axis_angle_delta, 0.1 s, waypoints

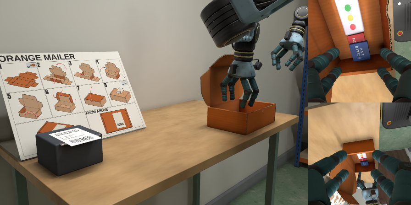R 408 -320 985, 9 49 -87, -98 19 0, 39, tips 19 -27 131, 19 28 132, -19 27 131, -19 -27 131. L 428 -4 882, 10 -3 -99, -97 23 -11, 63, tips 19 40 131, 19 -40 131, -19 -40 131, -19 39 131. Base. Camera -28 841 1057, 70 -69 -19, -70 -71 -1

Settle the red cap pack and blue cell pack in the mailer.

right position: 0.0 0.0 0.0; rotation: -0.20 -0.29 -0.94 0.2; gripper: 3.9; thumb: 0.0 0.1 0.0; middle: 0.0 0.1 0.0; ring: 0.0 0.1 0.0
left position: 0.1 -0.5 -0.1; rotation: 0.03 0.03 1.00 13.5; gripper: 6.4; thumb: 0.0 0.1 0.0; index: 0.0 0.0 0.0; middle: 0.0 0.0 0.0; ring: 0.0 0.1 0.0
base: 0.0 0.0 0.0
